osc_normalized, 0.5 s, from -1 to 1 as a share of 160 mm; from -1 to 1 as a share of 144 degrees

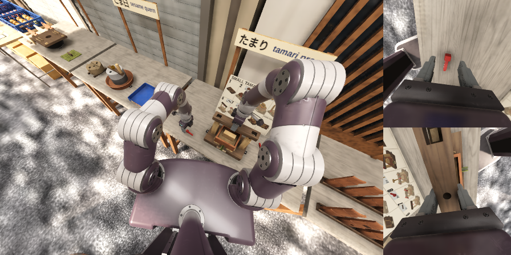R 397 -192 241, 0 0 -100, -90 43 0, 48. L 440 100 59, 0 -1 -100, 86 -50 0, 56. Base. Camera 8 8 870, 48 6 -88, 13 -99 0

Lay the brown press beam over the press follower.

[0.000, 0.001, -0.246, -0.002, -0.002, -0.003, 0.20, 0.000, 0.000, 0.000, 0.000, 0.000, 0.000, -0.20, 0.000, 0.000, 0.000]
